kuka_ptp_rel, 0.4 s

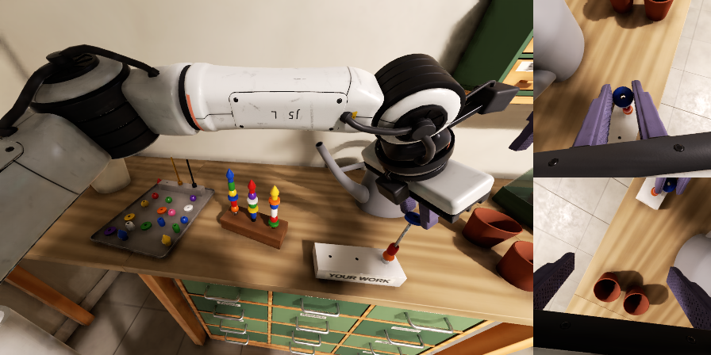R joints 155 54 -125 84 -58 115 -85, 392 -387 327, 0 0 -100, 94 34 0, 128. L joints 111 -4 -88 87 -88 58 33, 414 -243 201, 27 -55 -79, -90 -43 0, 28. Torso joints 306. Base. Head 6 35. Camera 158 9 442, 81 9 -57, 10 -99 0

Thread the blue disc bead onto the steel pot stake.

L: PTP_REL {A1 -1.18, A2 -0.22, A3 -1.37, A4 0.58, A5 -1.63, A6 -1.33, A7 0.92}
L: GRIP(0.0)
